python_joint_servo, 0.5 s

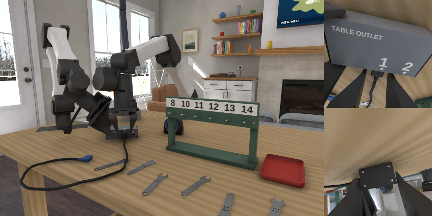R joints 19 -14 148 18 45 -51, 265 -126 27, 8 77 -63, -99 13 4, 61. L joints 55 43 68 61 101 47, 322 -77 20, 24 -2 -97, 13 99 1, 36. Camera 1012 -165 236, -94 30 -17, 31 95 0
right.servo_j([0.337, -0.244, 2.585, 0.316, 0.788, -0.884])
right.gripper.move(0.061)
left.servo_j([0.964, 0.748, 1.180, 1.056, 1.760, 0.813])
left.gripper.move(0.036)

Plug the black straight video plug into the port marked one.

right.servo_j([0.345, -0.236, 2.568, 0.332, 0.818, -0.881])
right.gripper.move(0.069)
left.servo_j([0.905, 0.574, 1.211, 1.142, 1.748, 0.764])
left.gripper.move(0.049)
